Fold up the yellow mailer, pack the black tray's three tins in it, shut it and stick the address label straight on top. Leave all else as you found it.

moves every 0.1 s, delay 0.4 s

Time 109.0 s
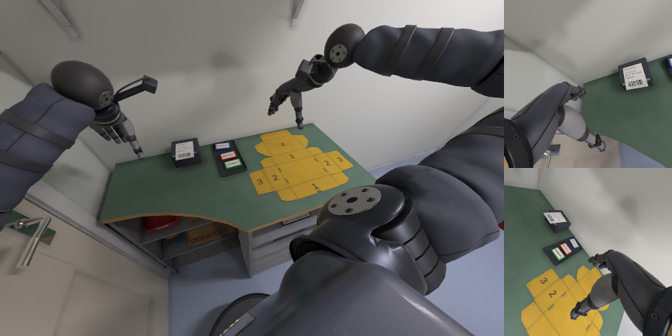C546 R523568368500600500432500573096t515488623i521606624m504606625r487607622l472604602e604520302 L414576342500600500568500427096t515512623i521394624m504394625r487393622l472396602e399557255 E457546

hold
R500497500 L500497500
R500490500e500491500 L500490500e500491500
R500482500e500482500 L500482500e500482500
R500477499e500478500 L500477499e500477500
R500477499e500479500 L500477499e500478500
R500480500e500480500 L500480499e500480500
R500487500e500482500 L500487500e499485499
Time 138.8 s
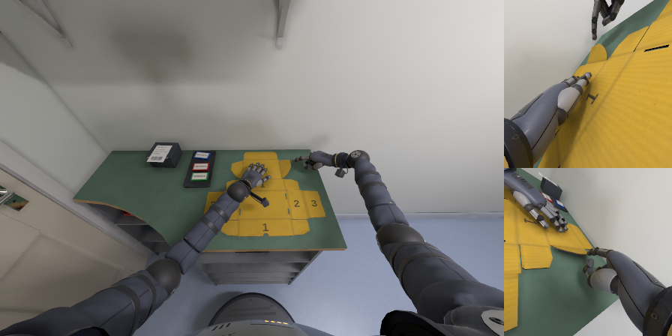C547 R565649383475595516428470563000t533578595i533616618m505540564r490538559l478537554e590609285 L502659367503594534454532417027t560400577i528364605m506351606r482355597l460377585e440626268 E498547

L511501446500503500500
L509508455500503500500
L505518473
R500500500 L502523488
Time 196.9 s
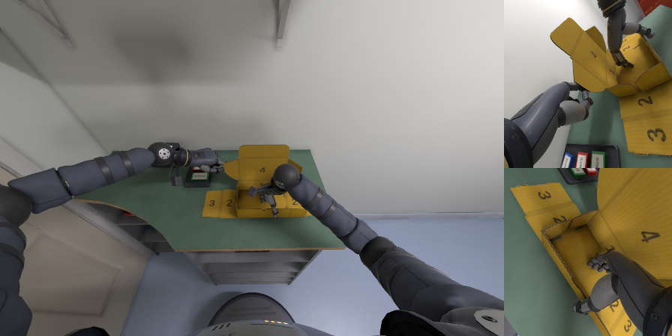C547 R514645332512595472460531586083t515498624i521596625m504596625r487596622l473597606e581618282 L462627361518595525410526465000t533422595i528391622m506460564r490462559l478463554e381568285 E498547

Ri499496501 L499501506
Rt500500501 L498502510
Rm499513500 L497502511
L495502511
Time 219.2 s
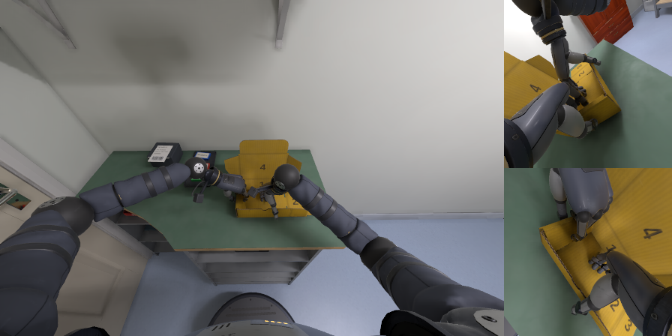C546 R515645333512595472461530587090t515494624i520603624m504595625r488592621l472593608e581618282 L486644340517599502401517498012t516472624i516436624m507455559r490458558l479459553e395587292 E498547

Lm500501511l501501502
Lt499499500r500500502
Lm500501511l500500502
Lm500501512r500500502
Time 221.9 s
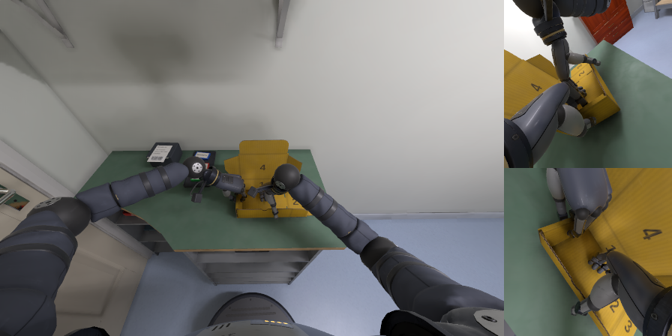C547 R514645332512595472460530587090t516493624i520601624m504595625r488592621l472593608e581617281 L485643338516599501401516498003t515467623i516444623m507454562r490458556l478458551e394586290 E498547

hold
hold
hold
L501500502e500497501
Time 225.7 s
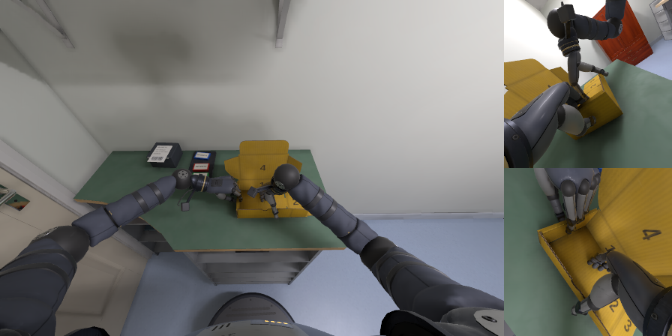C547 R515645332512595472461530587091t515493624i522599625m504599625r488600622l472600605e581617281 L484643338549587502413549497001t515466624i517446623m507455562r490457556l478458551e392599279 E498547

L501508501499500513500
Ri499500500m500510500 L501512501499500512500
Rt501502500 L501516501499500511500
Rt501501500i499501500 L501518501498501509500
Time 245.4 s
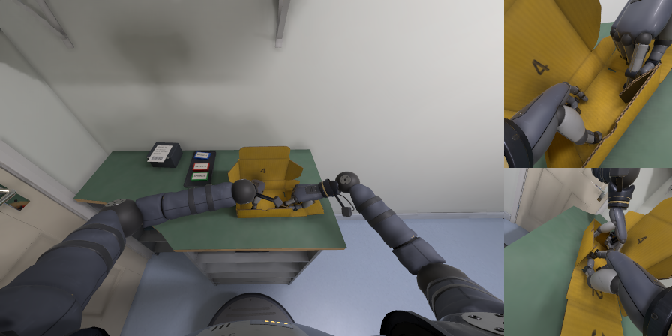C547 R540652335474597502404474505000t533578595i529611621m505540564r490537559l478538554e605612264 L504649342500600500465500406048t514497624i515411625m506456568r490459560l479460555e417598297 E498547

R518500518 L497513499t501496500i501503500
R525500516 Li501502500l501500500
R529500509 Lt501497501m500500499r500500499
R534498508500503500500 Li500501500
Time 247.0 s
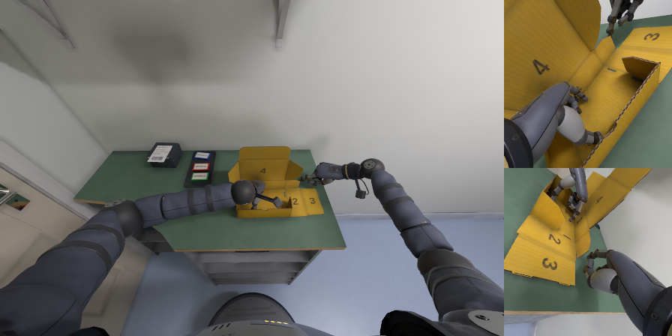C547 R566647364481595524408474530000t533578595i529610621m505540564r490537559l478538554e606608270 L504649342501600501465501406048t514497624i515411626m506456572r490459564l479460558e417598297 E498547

R486501474500505500500 Lm500500499r500500499l500500499
R481503478500507501500 Lt501497500
R476505482500508501500 Li501501500
R472506488499509500500i501501500
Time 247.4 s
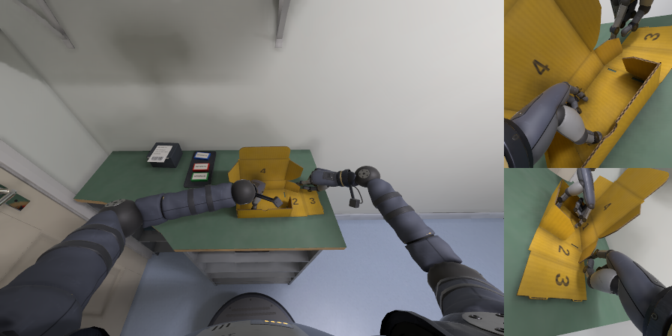C547 R560649355482595525409475531000t533578595i529609621m505540564r490537559l478538554e609609264 L504649342501600501465501406048t514497624i515411626m506456572r490459564l479460558e417598297 E498547

R470506495499509500500 Lt501498501
R471506505500509500500
R473507511500508500500 Lm500500501r500500501l500500501
R482504510500505500500i501502499
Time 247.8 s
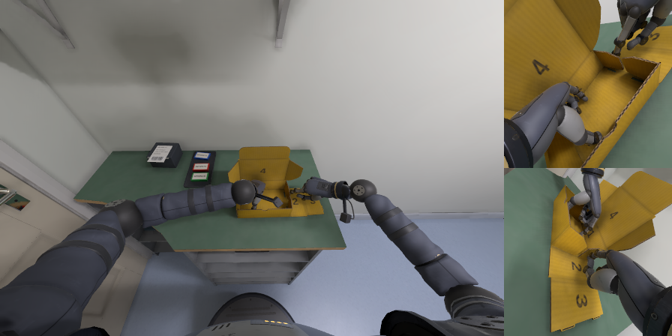C547 R553649346484595527412474540000t533578595i528609622m505540564r490537559l478538554e611610253 L504649342501600501465501406048t514497624i515411625m506456571r490459563l479460557e417598297 E498547

Li500500501
R500501502i500502499
hold
Lt500497500i500501500
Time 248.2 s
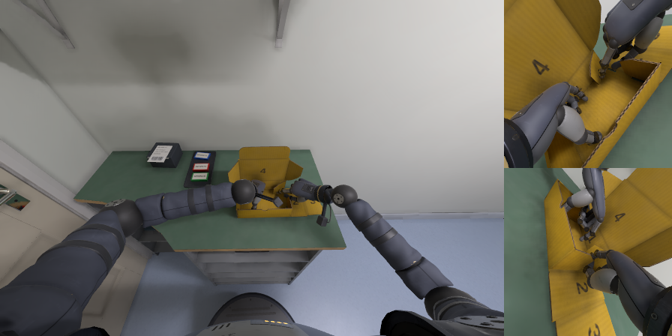C547 R539652347488595528419474552000t533578595i529609622m505540564r490537559l478538554e605616253 L504649342500600500465500406048t515497624i515411625m506457572r490459564l478460558e417598297 E498547

Lt501494500i501505500m500500499r500500499l501500499
Ri499501500 Lt501491500i501508500m500500497r500500497l501500498
Lt501493500i501506500
Lt501494501i501505501m500500497r500500497l500500498
R500501502 Lt501496501i501503501m500500497r500499498l500499498
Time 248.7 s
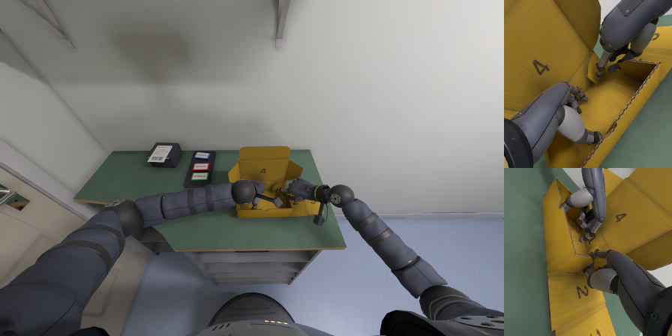C547 R539652347488595529419474553000t533578595i530610621m505540564r490537559l478538554e603617254 L504649342501600501465501406048t514497624i515411626m506456572r490459564l478460558e417598297 E498547

Lm500500499
Lt500497500i500502500m500500501r500500501l500500501
R501501501i499501499 Lt500495500i500504500m500500502
R510501496500497500500 Lm500500501
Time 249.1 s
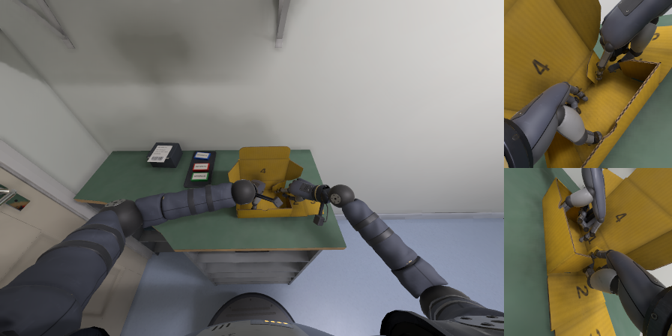C547 R539652347488595529419474553000t533578595i529611621m505540564r490537559l478538554e603617254 L504649342501600501465501406048t514497624i515411625m506456569r490459561l479460556e417598297 E498547

R521501490500494500500i499500499 Li501503500r499500500l500500499
R527501493500492500500i499499500 Lt501496500i501502500l500500499
R529501500499491501500i500499500 Lt501497500l501500500
R530498505498490502500i501500501 Lt501498501i501502501m500500501r500500501l501500501
R528494505496490505500i501500501 Lm500500502
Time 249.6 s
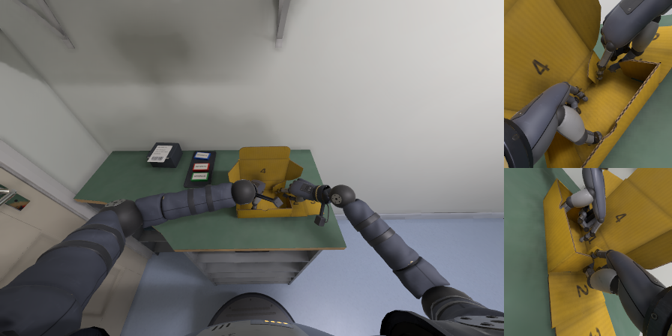C547 R540652346488595529418474551000t533578595i529611621m505540564r490537559l478538554e605616253 L504649342501600500465501406048t514497624i515411625m506456569r490459562l479460556e417598297 E498547

R523488503495490509500 Li500501501r500500502l500500502
R517483501494491513500
R507478501497496515500 Lm500500501l500501501
R496477501500502516500 Lt501495500i501504500
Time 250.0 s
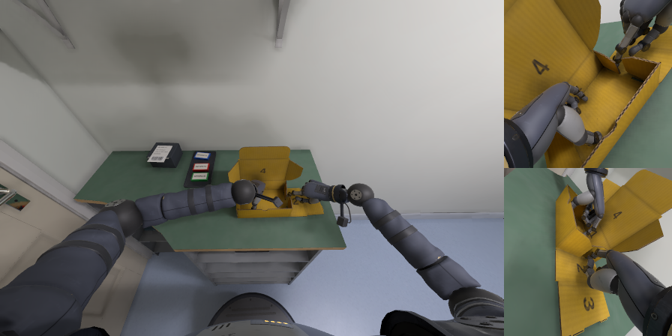C547 R553651345483595526412473540000t533578594i528610621m505540564r490537559l478538554e613609253 L504649342501600500465501406048t514497624i515411625m506456569r490459562l479460556e417598297 E498547

R489479502503506516500 Lt501490500i501508500m500500498r500500498l500500498
R485481504505508514500 Lt501488500i501510500m500500497r500500497l501499498
R488485511504506511500 Lt501491500i501507500m500500497l501499498
R495489520503501508500 Lt501494500i501505500m500500497r500500497l501499498
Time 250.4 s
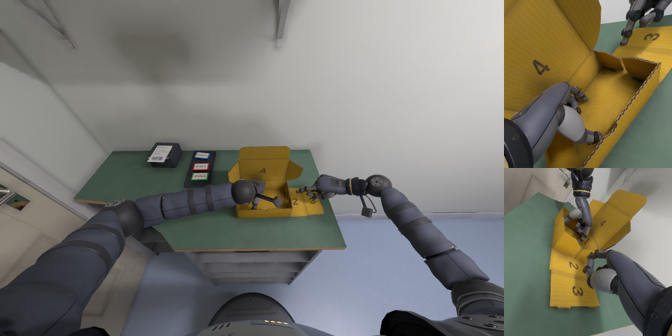C547 R559644344464592518414460532000t533578594i529610622m505540564r490537559l478538554e614607255 L504649342501600501465501406048t514497624i515411626m506456571r490459564l478460558e417598297 E498547

R502494527502496504500 Lt501495500i501504500r500499498
R505499530500493501500 Lt500497501i500503501r500499499l500500499
R505501530499493500500 Li500502501m500500501r500500501l500500501
R503502527500494500500 Lt500497501i500501501m500500502r500500502l500501502
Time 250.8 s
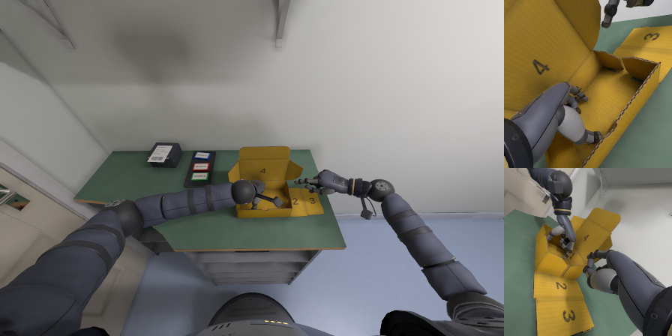C547 R553635346448581527427442536000t533578594i529610622m505540564r490537559l478538554e610612251 L504649342501600500465501406048t514496624i515411625m506456569r490459561l479460556e417598297 E498547

R501503523500496500500i499501499 Lt501498500m500500503r500500502
R500503517 Lm500500503r500500502l501501502
R502502500i498500500 Lt501496500i501502500
R506501482 Lt501497501
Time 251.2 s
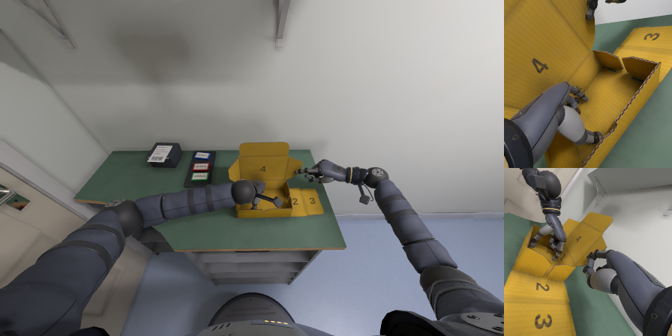C547 R554633357443579523427438529000t533578594i530610622m505540564r490537559l478538554e605612265 L504649342501600501465501406048t514497624i515411626m506456567r490459560l479459554e417598297 E498547

R514502473499499496500i498499500 Li501501500
R522505473497495491500i500499500 Lt500498500
R533510480496491485500 Li500501500r500500501
R541515487494488479500 Li500501500m500500501
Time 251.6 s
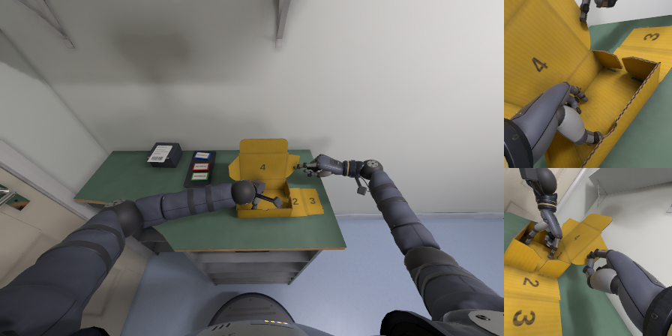C547 R555633362442578521426438526000t533578594i530611621m505540564r490537559l478538554e602611271 L504649342501600501465501406048t514497624i515412626m506457570r490459562l479461557e417598296 E498547

R540515490492493476500 Ll500500501
R534514489490500475500e521475498 Li501500501m500500501
R526513488490507475500 Lt501498501m500500501r500500501
R520512489491512476500
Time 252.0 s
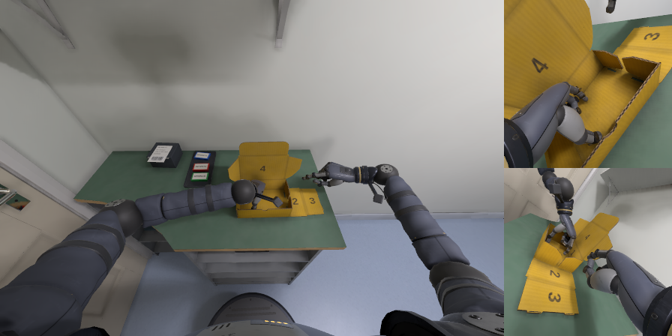C547 R565635351451586515417449523000t533578594i528609621m505540564r490537559l478538554e610607264 L504649342501600501465501406048t514497624i515411625m506456571r490459563l479461557e417598297 E498547

R517514492493512478500
R516516495495509480500
R510511499498505488500 Lt500497500i500502500
R504505501 Lt500494500i500505500m500500498r500500499l500500499
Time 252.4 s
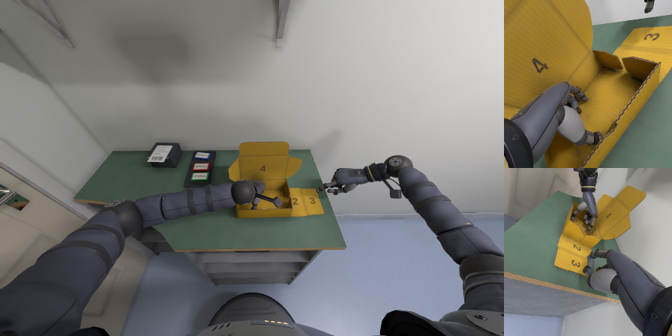C547 R581641345485599502404485526000t533578594i529609621m505540564r490537559l478538554e619597264 L504649342501600501465501406048t514497624i515411626m506457572r490459564l479461558e417598297 E498547

R501502501500500499500 Lt501493500m500500497r500500497l500500498
Lt501495501i501503500m500500497
Lt501496501i501502500m500500498l500499498
hold
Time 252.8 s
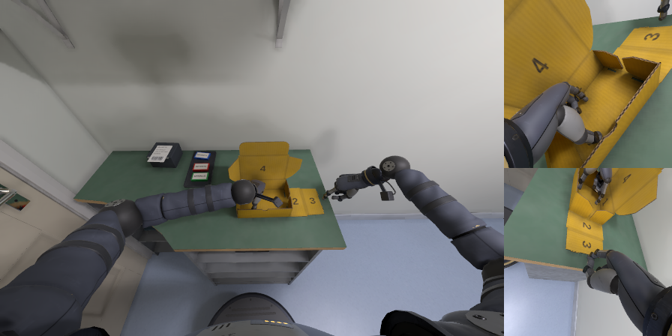C547 R588647342512599495409513539000t533578594i529609621m505540564r490537559l478538554e622593262 L504649342501600501465501406048t515497624i515411626m506457572r490459564l479461558e417598297 E498547

Lt500498500i500501500m500500501l501500500
R498505501 Lr500500501l501500501
R496509501499501500500 Lm500500502r500500502l501501502
R494508501 Li501500500m500500502
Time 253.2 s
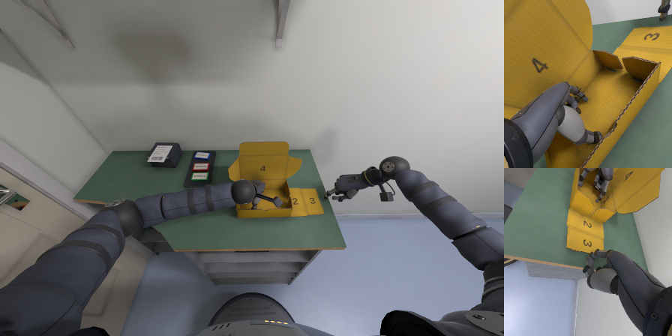C547 R589647341513599495409514539000t533578594i529609621m505540564r490537559l478538554e622593262 L504649342501600500465501406048t514497624i515411625m506456569r490459562l478460556e417598297 E498547

R493504502
R492502501 Lt501498501r500500501l500500501
R492502501 Li500500501m500500501
hold
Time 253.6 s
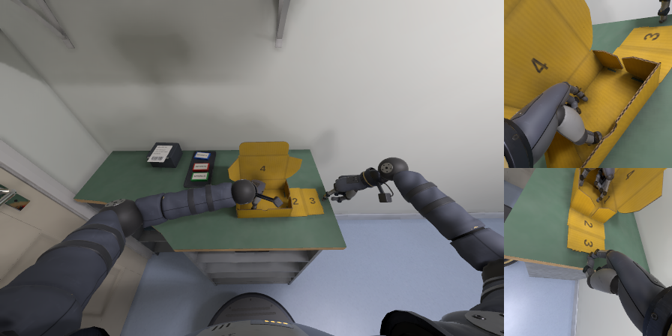C547 R588649341513599495409514539000t533578594i529609621m505540564r490537559l478538554e622593262 L504649342501600500465501406048t514497624i515411625m506456570r490459562l479460556e417598297 E498547

R497503501
Lt501499500r500500501
Ri502504499
Ri502505499 Lt501498500i501501500
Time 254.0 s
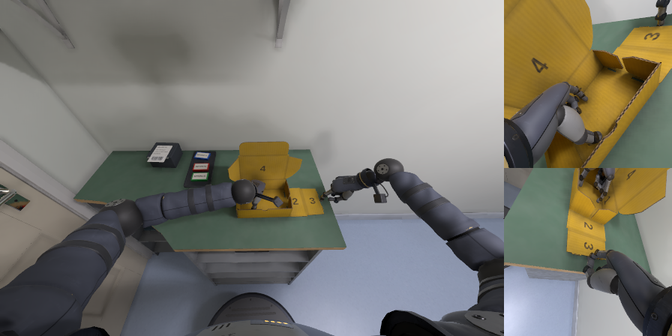C547 R585649341513599495409514540000t533578594i528607622m505540564r490537559l478538554e621594262 L504649342500600500465500406048t514497624i515411625m506457572r490459564l479461558e417598297 E498547

Ri503506498 Li501500500r500500499
R499503501499499500500i503508497
R498506501500499505500 Lt501499500
R497508501500500511500i504509497
R498509501500500515500i504510496 Lr500500501
R498509501501499516500i504511496
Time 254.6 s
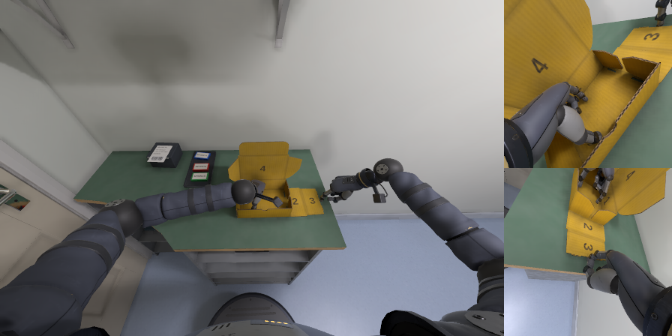C547 R584649341513599495409514540000t533578594i527605623m505540564r490537559l478538554e621594262 L504649342500600500465501406048t514497624i515411625m506457572r490459564l479461558e417598297 E498547

R497508501501499516500i505513495
R497507501501499516500i505514494
R496505501501499517500i505515493
R495503501500499518500i505516493
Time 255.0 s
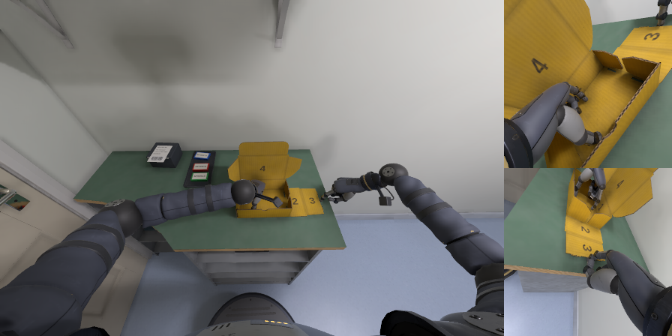C547 R584651341496600496408498540000t533578594i527604623m505540564r490537559l478538554e620596260 L504649342500600501465501406048t514497624i515411625m506457572r491459564l479461558e417598297 E498547

R493501501500499519500i505515494
R491498501501499518500i505516493 Lm500500501
R489494501501499511500i505515493
R492491501500499504500
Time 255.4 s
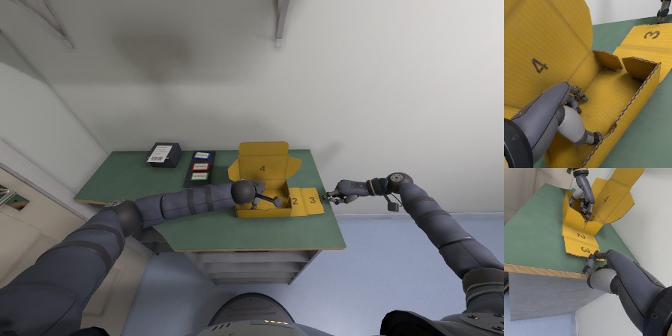C547 R584653341475597498411478540000t533578594i528604623m505540564r490537559l478538554e617601259 L504649342500600501465501406048t514497624i515412625m506457572r491459565l479461558e416598297 E498547

R496493501i500502499
Ri500502499
R500500502i499500500
Ri499499500
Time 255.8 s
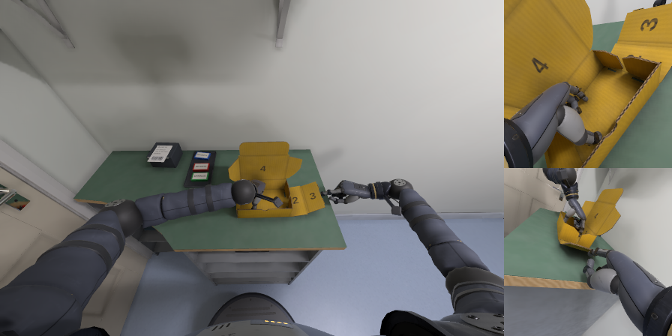C547 R581651341453588498418457539000t533578594i533620617m505540564r490537559l478538554e614605260 L504649342501600501465501406048t515497624i515411625m506457573r491459565l479461558e417598297 E498547

Ri498497501
Ri498497501
hold
Ri499498501
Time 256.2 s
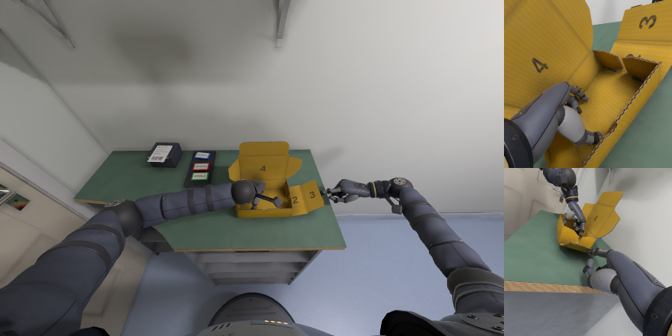C547 R580649341453588498418457538000t533578594i532620617m505540564r490537559l478538554e614605260 L504649342501600501465501406048t515497624i515411625m506457573r491459565l479461558e417598297 E498547

Ri499498501
R495504502i499498501
R488508502i499497502
R483513501i500497502
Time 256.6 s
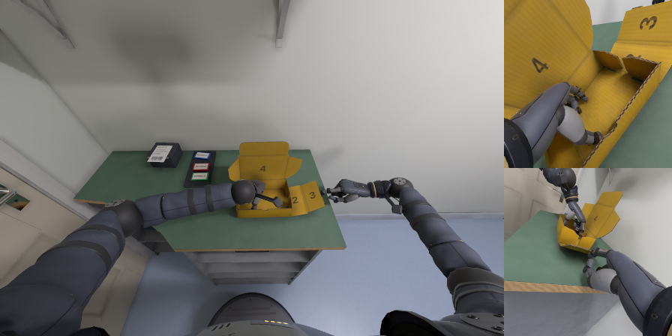C547 R580649341453588498418457538000t533578594i530615619m505540564r490537559l478538554e614605260 L504649342501600501465501406048t515497624i515411625m506457573r491459565l479461558e417598297 E498547

R482517500500500499500i500497502
R480515501
R478509501500500501500
R477501501500500506500e494507498
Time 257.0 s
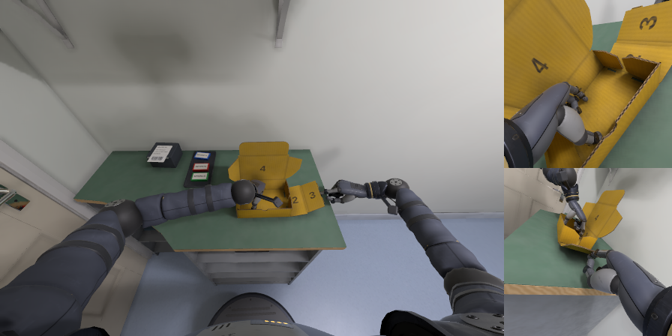C547 R576651341453588498418457538000t533578594i528611621m505540564r490537559l478538554e613606260 L504649342501600501465501406048t514497624i515411625m506457573r491459565l479461558e417598297 E498547

R477493501500500512500e492508499
R477489503503498515500i501500499e488510502
R476488505506495514500
R475489508509492511500i501501499
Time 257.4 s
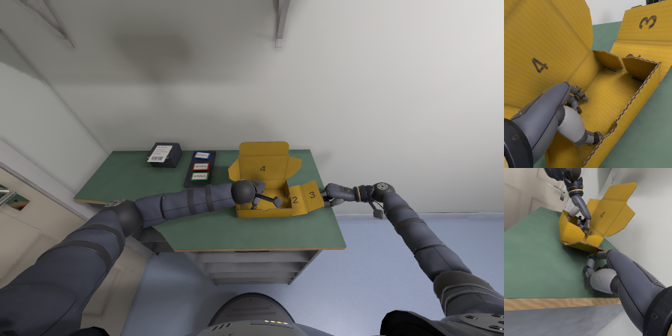C547 R568656341452587498419456538000t533578594i528608623m505540564r490537559l478538554e610610260 L504649342501600501465501406048t514497624i515411625m506457573r491459565l479461558e417598297 E498547

R475490510512489507500i501504498
R478488510514489504500i501505498
R482483510513489502500i501506497
R482479507509492500500i501507497
